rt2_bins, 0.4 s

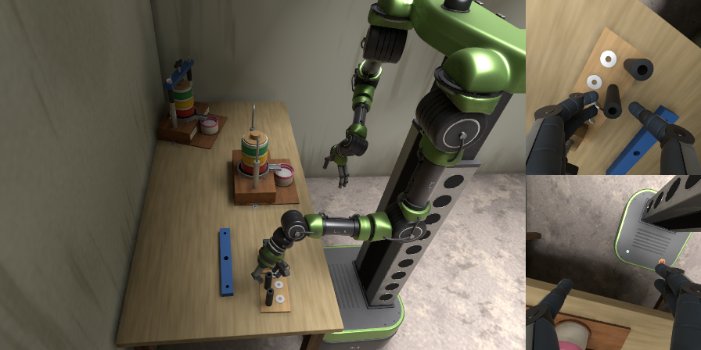R 120 -250 75, 0 0 -100, -38 93 0, 115, tips 0 -67 145, 12 65 147, -12 65 147. L 469 243 85, 0 0 -100, 91 42 0, 42, tips 0 30 145, 12 -29 147, -12 -29 147. Base. Camera 612 874 1135, -11 -73 -68, -99 10 6

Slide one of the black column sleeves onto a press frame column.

0 128 128 128 128 128 128 22 128 128 128 128 128 128 128 128 128 128 128 128 128 128 128 202 128 121 128 128 136 128 128 135 128 128 128 128
